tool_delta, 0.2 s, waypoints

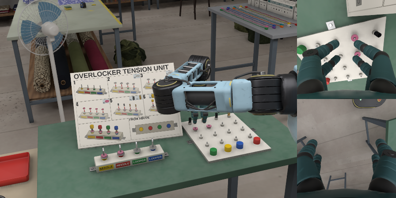R 829 490 1140, 0 100 0, -100 0 3, 112, tips 19 -66 131, 19 66 131, -19 66 131, -19 -66 131. L 161 684 1270, 0 100 0, -3 0 100, 28, tips 19 22 131, 19 -22 131, -19 -22 131, -19 22 131. Base. Camera 770, -2 42 91, 100 5 0

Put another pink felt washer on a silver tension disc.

R500500500500500500500 L452526514500501506501i500499500m500500500r500500500 B500500500
